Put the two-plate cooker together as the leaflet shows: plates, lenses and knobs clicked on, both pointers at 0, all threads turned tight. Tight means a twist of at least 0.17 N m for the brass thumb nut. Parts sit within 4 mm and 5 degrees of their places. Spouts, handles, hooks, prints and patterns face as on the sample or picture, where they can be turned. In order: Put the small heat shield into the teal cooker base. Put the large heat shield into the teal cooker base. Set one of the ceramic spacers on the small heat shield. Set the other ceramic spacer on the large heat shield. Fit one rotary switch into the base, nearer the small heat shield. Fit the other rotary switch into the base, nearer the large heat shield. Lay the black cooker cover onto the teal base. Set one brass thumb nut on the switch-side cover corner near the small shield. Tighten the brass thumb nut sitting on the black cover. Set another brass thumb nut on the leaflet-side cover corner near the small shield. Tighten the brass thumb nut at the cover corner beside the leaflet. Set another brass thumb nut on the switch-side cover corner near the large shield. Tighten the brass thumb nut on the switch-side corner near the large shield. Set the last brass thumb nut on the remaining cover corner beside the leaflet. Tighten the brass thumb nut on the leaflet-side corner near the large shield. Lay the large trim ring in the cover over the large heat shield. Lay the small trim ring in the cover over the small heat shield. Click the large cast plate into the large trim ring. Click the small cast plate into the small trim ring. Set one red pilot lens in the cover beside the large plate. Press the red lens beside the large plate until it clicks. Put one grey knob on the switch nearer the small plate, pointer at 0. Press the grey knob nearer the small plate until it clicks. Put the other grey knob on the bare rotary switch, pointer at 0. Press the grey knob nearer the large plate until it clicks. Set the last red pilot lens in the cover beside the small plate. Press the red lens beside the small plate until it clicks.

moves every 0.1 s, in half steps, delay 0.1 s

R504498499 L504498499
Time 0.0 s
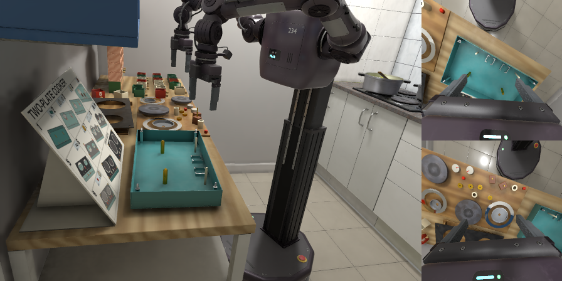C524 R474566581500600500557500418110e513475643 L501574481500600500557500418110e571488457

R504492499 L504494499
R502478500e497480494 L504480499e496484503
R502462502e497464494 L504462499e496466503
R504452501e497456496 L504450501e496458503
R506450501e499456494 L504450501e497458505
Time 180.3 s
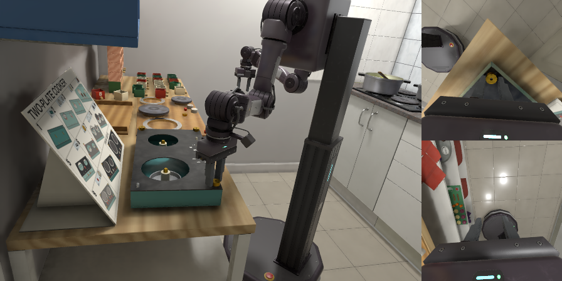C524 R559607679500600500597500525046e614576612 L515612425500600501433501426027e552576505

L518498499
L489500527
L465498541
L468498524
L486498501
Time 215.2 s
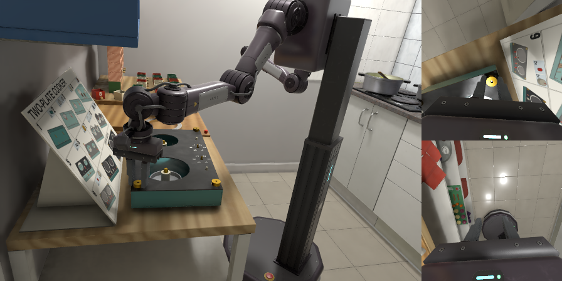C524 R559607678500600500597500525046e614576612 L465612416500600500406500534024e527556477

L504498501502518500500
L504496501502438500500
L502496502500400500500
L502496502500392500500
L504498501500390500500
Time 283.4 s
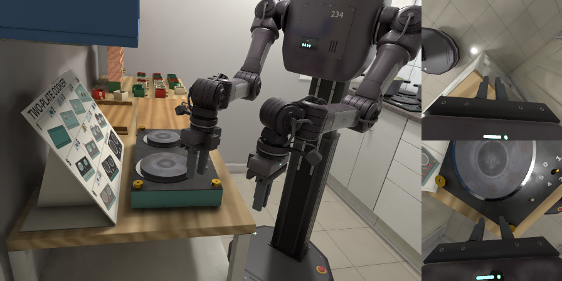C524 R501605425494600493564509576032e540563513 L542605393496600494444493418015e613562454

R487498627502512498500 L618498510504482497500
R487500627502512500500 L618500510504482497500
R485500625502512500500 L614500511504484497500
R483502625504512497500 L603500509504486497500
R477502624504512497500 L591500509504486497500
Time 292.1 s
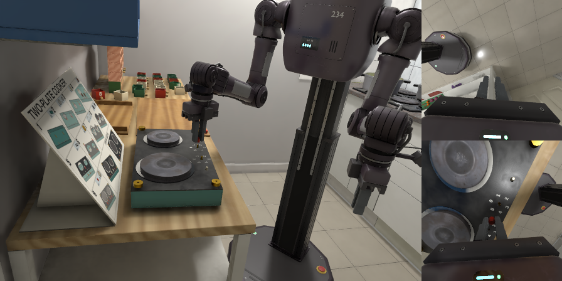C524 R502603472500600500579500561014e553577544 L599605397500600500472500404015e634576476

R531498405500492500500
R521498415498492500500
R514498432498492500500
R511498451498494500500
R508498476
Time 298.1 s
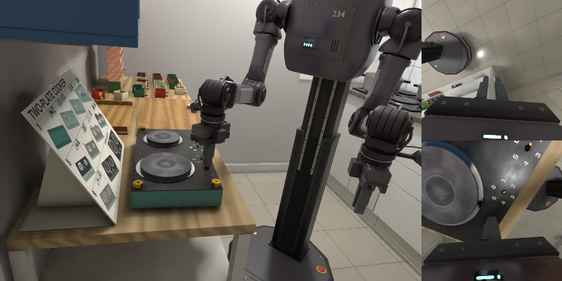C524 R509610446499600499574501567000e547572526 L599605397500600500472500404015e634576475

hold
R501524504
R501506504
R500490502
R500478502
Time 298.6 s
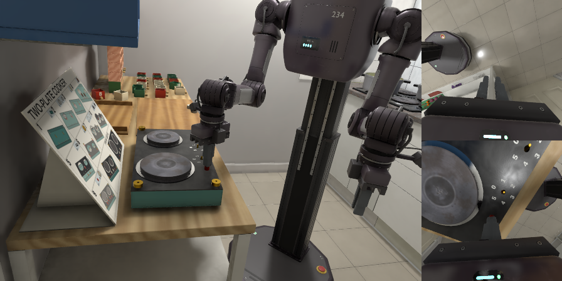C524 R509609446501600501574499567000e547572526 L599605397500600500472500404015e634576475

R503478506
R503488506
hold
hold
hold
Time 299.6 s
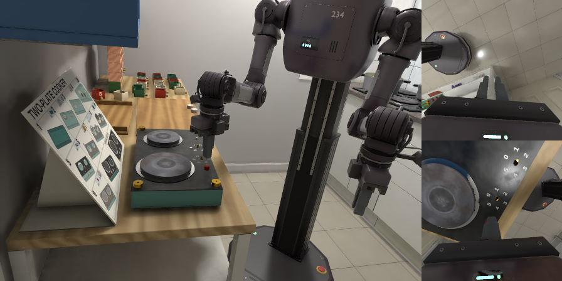C524 R508605454500600500575499566003e549574530 L599605397500600500472500404015e634576476

R463500615500512500540
R443500610500514500500
R425500600500514500500
R416502593502512500500
R418500595502510500500
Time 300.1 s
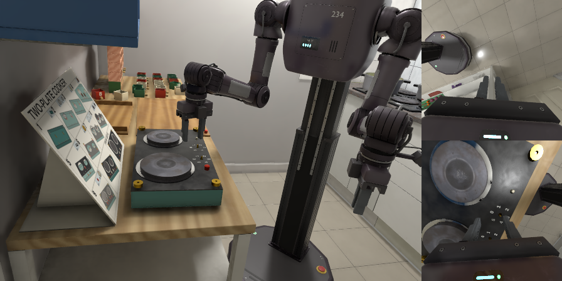C524 R494605484500600499583500556050e555577545 L599605397500600500472500404015e634576476

R423500598500510500500
R430500603500510502500
R435498608500510502500
R444498612500508500500
R452500615500508500500
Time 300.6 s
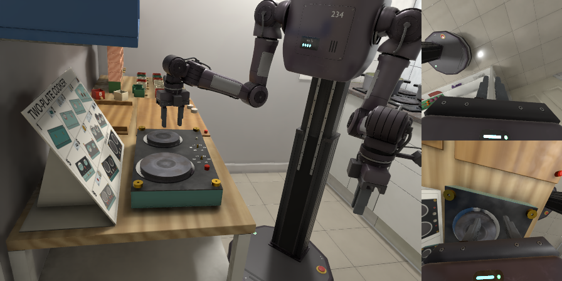C524 R474605512501600499588500548050e553577547 L599605397500600500472500404015e634576476

R461500617502508502500e487500519
R468498620502506502500e488500521
R477498624500506500500
R487500625500508500500
R497500625502508502500
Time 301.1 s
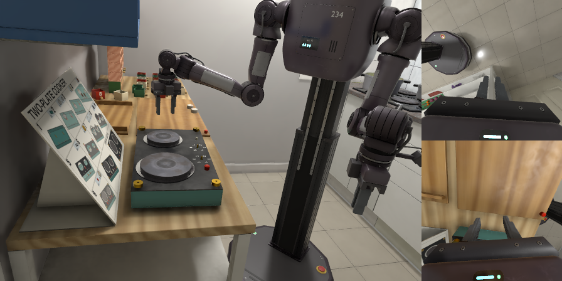C524 R465605545501600499591500542050e551577549 L599605397500600500472500404015e634576476

R505498625502506502500
R513498624500506500500
R521498622500508500500
R531500622502508500500
R541500620502508500500
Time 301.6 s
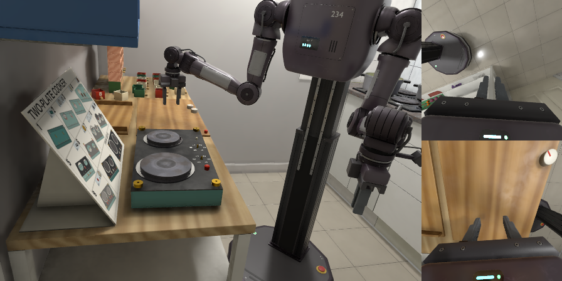C524 R468606580500600499594500535050e549577552 L599605397500600500472500404015e634576475

R548500615502510500500
R556498612502510500500
R567498605500510500500
R573502596500512500500
R567522577502512500500
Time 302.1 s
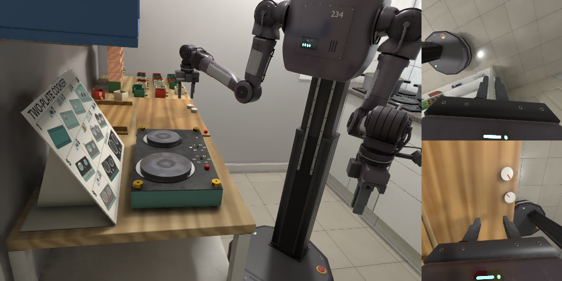C524 R483606611500600499596500526050e549577556 L599605397500600500472500404015e634576475

R555540555502508500500
R532550529
R512546508
R502528500
R502508500
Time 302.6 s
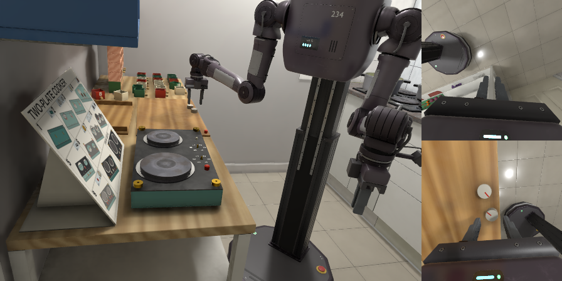C524 R492617620500600499598500522050e552578556 L599605397500600500472500404015e634576475

hold
hold
hold
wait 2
R504498497
hold
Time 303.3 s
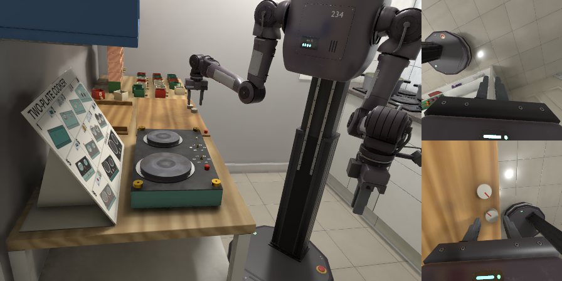C524 R492617620500600500598500522050e552578556 L599605397500600500472500404015e634576475

hold
hold
R502516502
R502534502
R502540502
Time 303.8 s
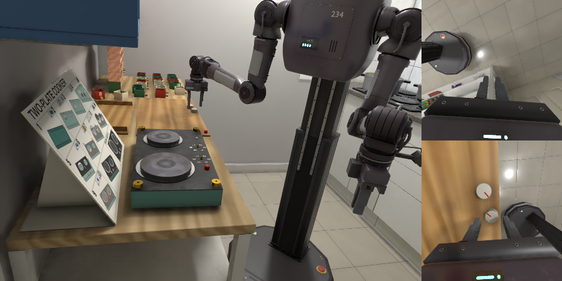C524 R492621620501600499598500522050e553578556 L599605397500600500472500404015e634576475

R502534502500502502500
R502518500
R502504500
hold
R502498502500500500470
hold
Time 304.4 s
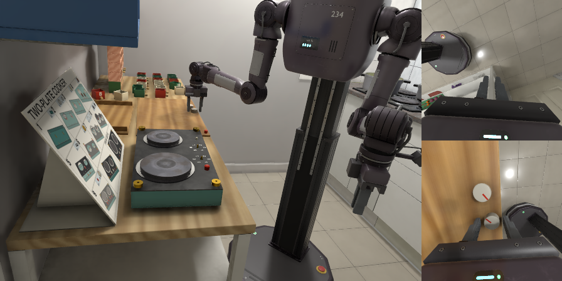C524 R492626620500600500598500521050e554578555 L599605397500600500472500404015e634576475

hold
hold
hold
hold
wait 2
R502474500
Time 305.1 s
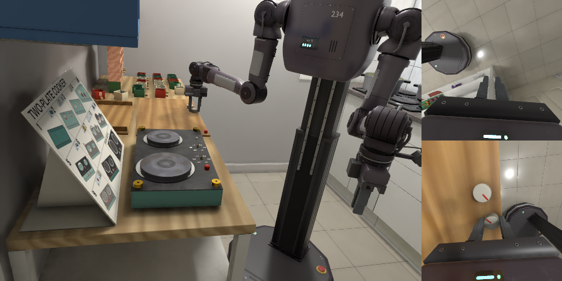C524 R492626620500600500598500521033e554578556 L599605397500600500472500404015e634576475

R502446500
R502426500e493500505
R497418494500498500500
R472428469500490500500
R444448441500482500500
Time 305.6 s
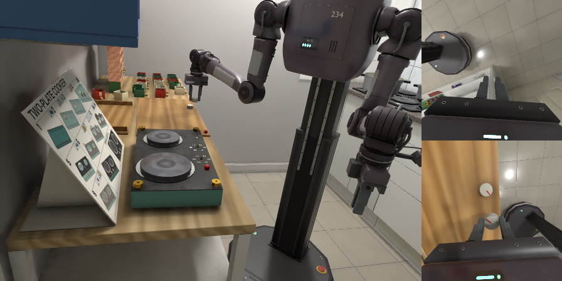C524 R491609619500600500597500522033e552578556 L599605397500600500472500404015e634576475

R432472419500480500500
R431490405498480500500
R440496395498482500500
R451496391498482500500
R460496387498484500500
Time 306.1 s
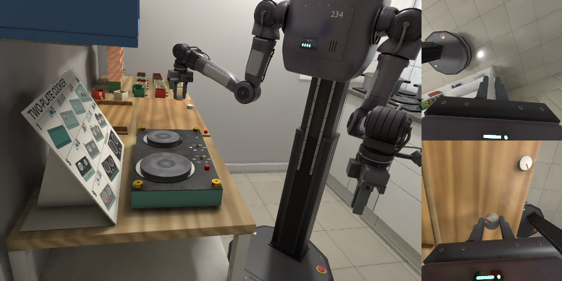C524 R473604594501600500592500540033e548577555 L598605397500600500472500404015e634576475

R466496384500484502500
R474496383500486502500
R484498381498486500500
R492498379498486500500
R500496380498488500500e506500491
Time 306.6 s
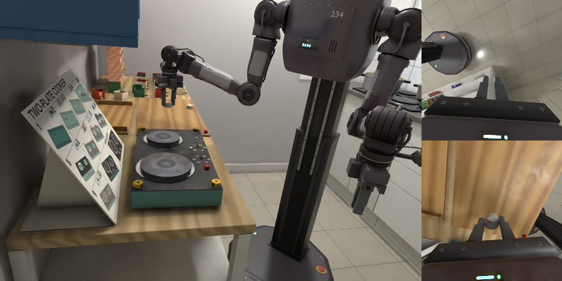C524 R464604561500600500585500553033e549577550 L599605397500600500472500404015e634576475

R508496380498488500500
R516498381498486500500
R524498381498486500500
R533496384498486500500
R540496387500486500500
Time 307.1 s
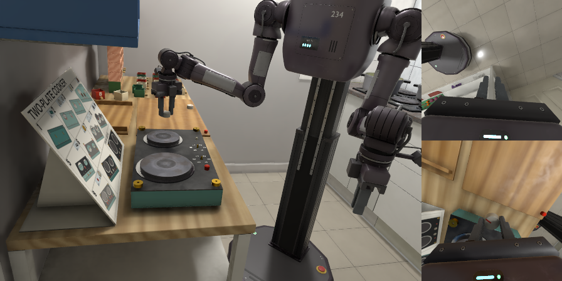C524 R468603528500600500578500563033e551577547 L599605397500600500472500404015e634576476

R546496390500486500500
R555498394498486500500
R564498398498484500500
R572496409498484498500
R575496425500486498500
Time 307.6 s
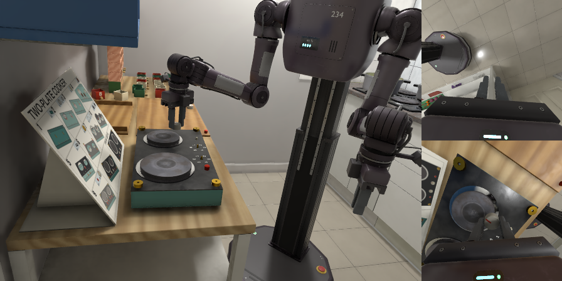C524 R482603498500600500568500574033e554577544 L599605397500600500472500404015e634576476

R576498441500484500500
R573498454500484500500
R559498467498486498500
R545498479498490498500
R524498489
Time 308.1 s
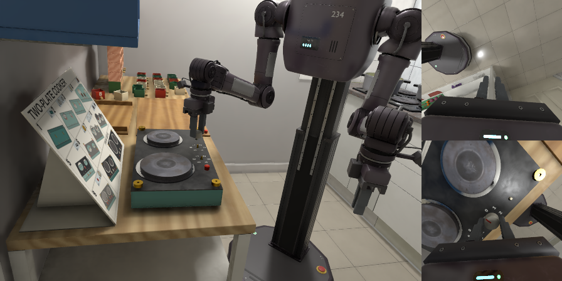C524 R501602484500600500557500582033e560577545 L599605397500600500472500404015e634576476

R508500499500498500500
R500500502
hold
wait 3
R501498504
hold
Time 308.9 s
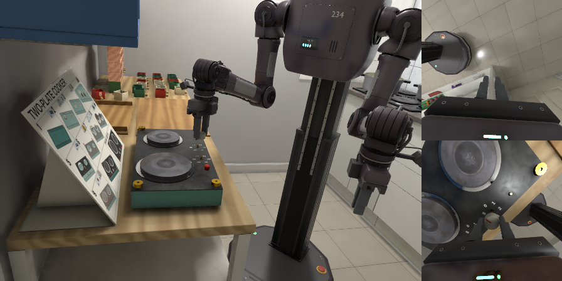C524 R502602483500600499556500583033e561577545 L599605397500600500472500404015e634576476

hold
hold
R498512502500502500500
R495524505
R495528507502502500500
R497522507
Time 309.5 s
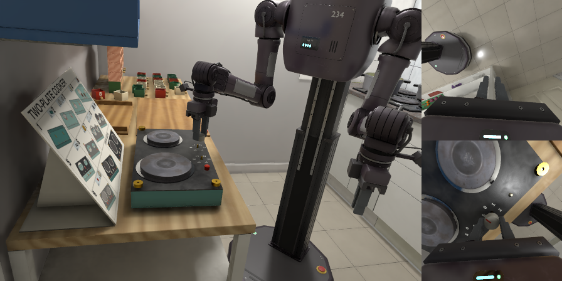C524 R502605483500600500556500583033e561578546 L599605397500600500472500404015e634576476

R499512504
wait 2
R500498502
hold
R500500502
R498504502
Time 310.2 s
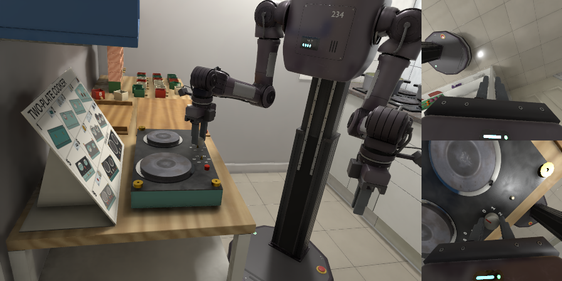C524 R501608484500600500557499582033e561578547 L599605397500600500472500404015e634576476

R500506502
R500508502
R500510502
R502510502
R502508502
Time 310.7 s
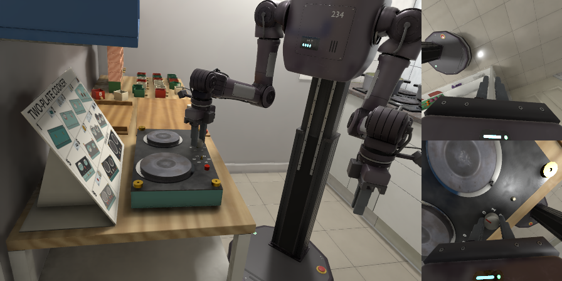C524 R501610484500600501557499582033e561578547 L599605397500600500472500404015e634576476

R500508502
hold
hold
hold
R500500502
hold
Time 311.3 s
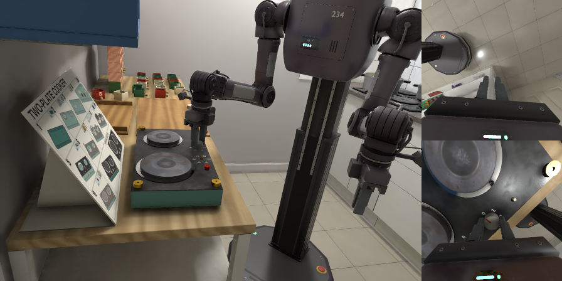C524 R501612484500600500557499582033e561578548 L599605397500600500472500404015e634576475

hold
hold
R500498502
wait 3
R500500502500500500512
hold
R500502500498502502500
hold
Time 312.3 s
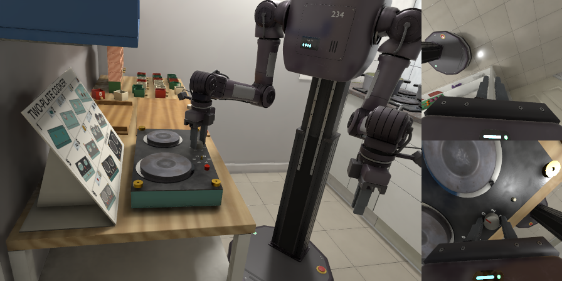C524 R501612484500600500557499582045e561578548 L599605397500600500472500404015e634576476

R502500502500500500500
hold
hold
R500496502
R500486502
R500474502
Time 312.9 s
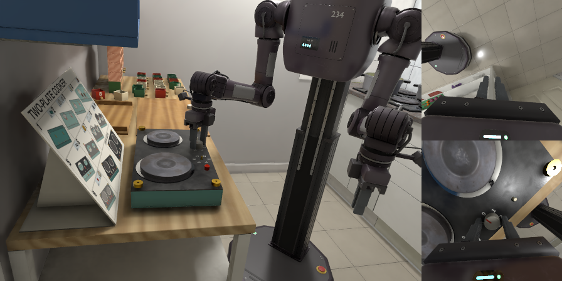C524 R501612484500600500557500582045e561578548 L599605397500600500472500404015e634576476

R502470502
R502476502500500500468
R500492502
R500506502
R500512502
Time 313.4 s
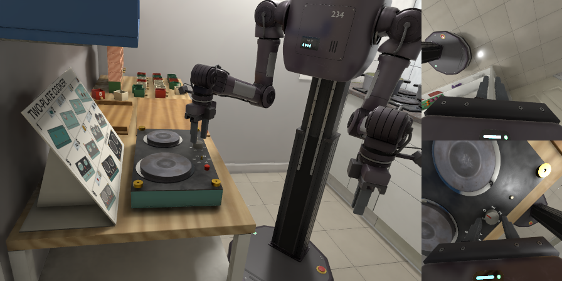C524 R501607484500600500557500582045e561578546 L599605397500600500472500404015e634576476

R500510502
hold
hold
hold
hold
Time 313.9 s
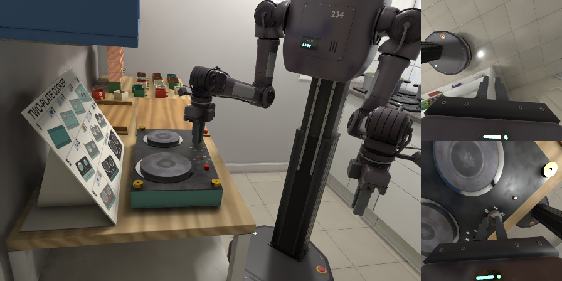C524 R500608483499600499557501582014e561578547 L599605396500600500472500404015e634576476

hold
hold
hold
R506512509
R506518511
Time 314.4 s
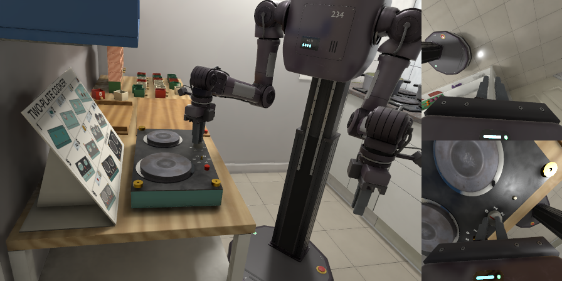C524 R500608483499600499557502582015e561578547 L599605397500600500472500404015e634576476

R506522511
R506528511
R506532511
R506538511
hold
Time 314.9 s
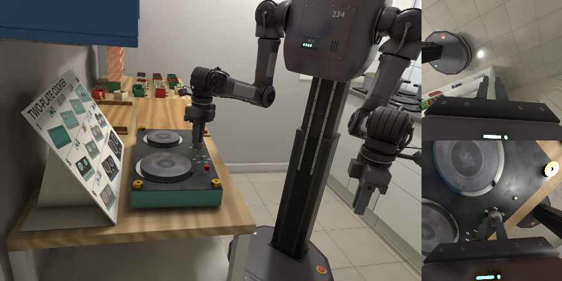C524 R500608483498600498557502582015e561578547 L599605397500600500472500404015e634576476

R508538513
hold
hold
R508522513
R508506513
R508492513
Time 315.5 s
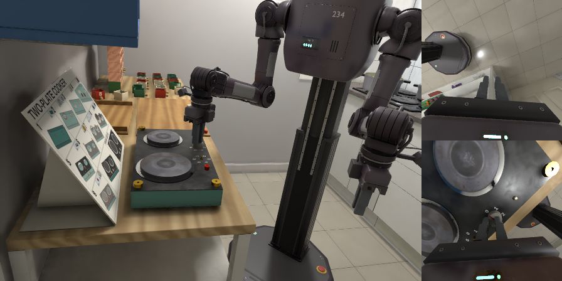C524 R500609483499600499557502582014e560578547 L599605397500600500472500404015e634576475

R508482511
R503480506
hold
hold
hold
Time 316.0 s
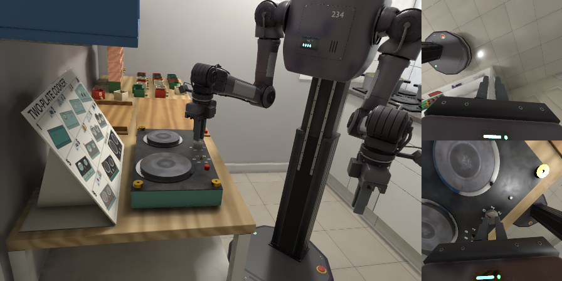C524 R501606484500600500557500582013e561578546 L599605397500600500472500404015e634576476

hold
hold
R488496510500508500537
R467494520500520500500
R440496536498538500500
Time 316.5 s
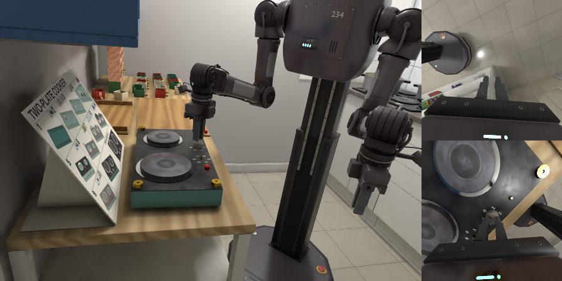C524 R500605485500600500559500581013e560578546 L599605397500600500472500404015e634576476

R419500554498552500500
R414500575500558500500
R422498592500558500500
R434498602500554502500
R445498608500550502500
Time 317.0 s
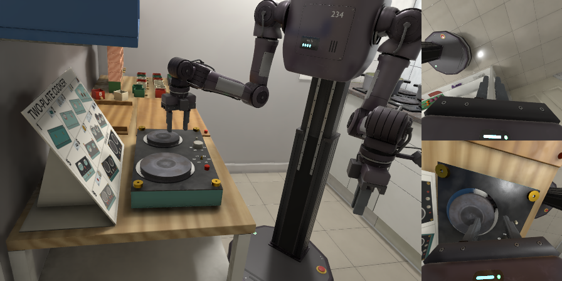C524 R479605501501600500589500545050e554577546 L599605397500600500472500404015e634576476

R452498613500546500500
R459500616500544500500
R467500618502544500500
R476498621502544500500
R484498623502542502500
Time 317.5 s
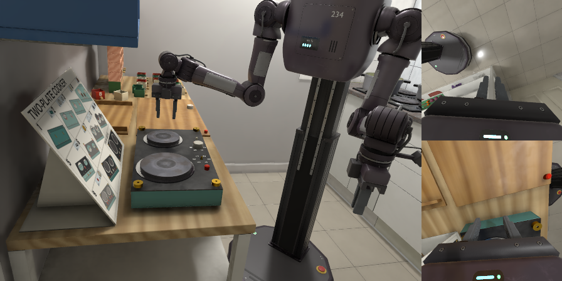C524 R467605533501600499600499501050e551577551 L599605397500600500472500404015e634576476

R493500623500542502500
R501500624500542500500
R509498622502544500500
R519498621502546500500
R527500621500546500500
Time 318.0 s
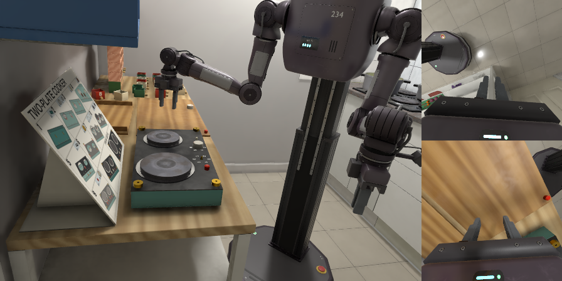C524 R465605567500600499592499460050e550577556 L599605397500600500472500404015e634576476

R536500617500548500500e510498531
R544498616502552500500e512498532
R552498612502556500500e513498528
R556498605502560500500
R557498599502562500500
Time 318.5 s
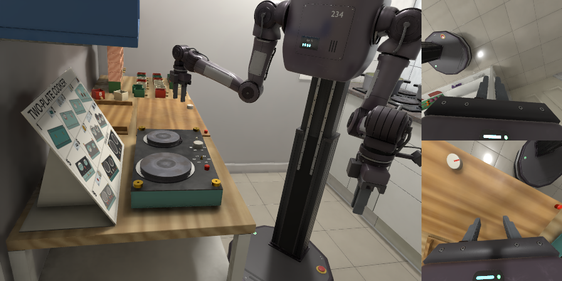C524 R475606599500600499562499422050e553577563 L599605397500600500472500404015e634576475

R553500596500562500500
R535500599500564500500
R517504603502562500500
R504522587502548500500
R499542561500532500500
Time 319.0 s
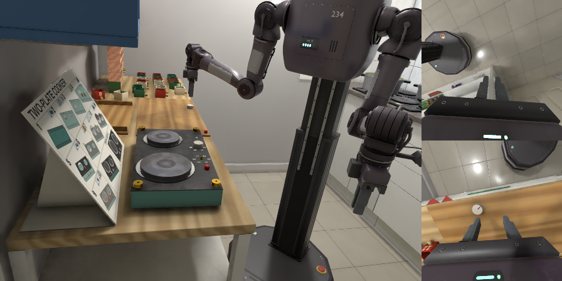C524 R486606627500600499506499400050e551575571 L599605397500600500472500404015e634576475

R500548531500516500500
R501544508
R504526499
hold
hold
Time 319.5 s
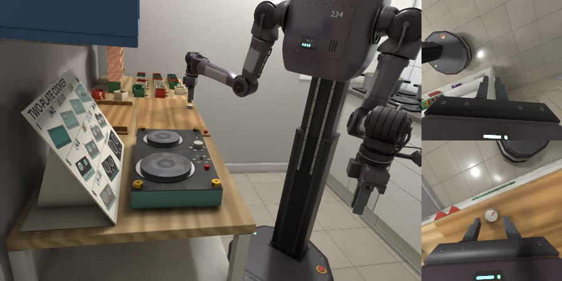C524 R486617635500600499491499400050e547574572 L599605397500600500472500404015e634576475

hold
hold
hold
hold
R504498497
hold
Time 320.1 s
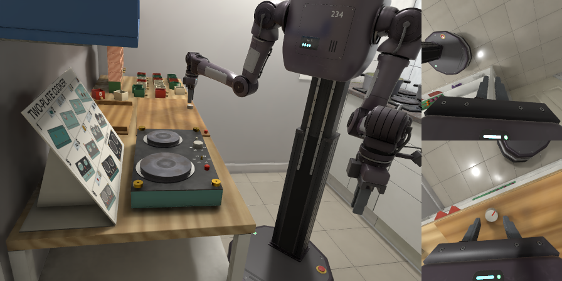C524 R486617635500600499491499400050e547574572 L599605397500600500472500404015e634576475

hold
hold
R502518502
R503536504
R502540502
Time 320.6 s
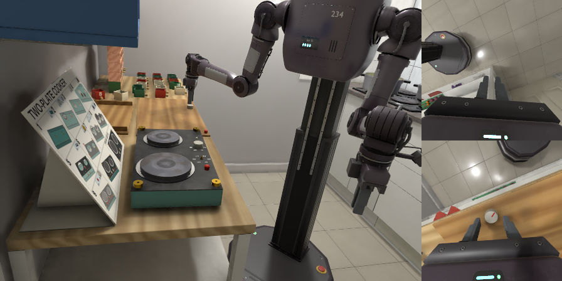C524 R486620635500600499491499400050e547575572 L599605397500600500472500404015e634576475

R500532502
R502518500
hold
hold
R502498502500500500470
hold
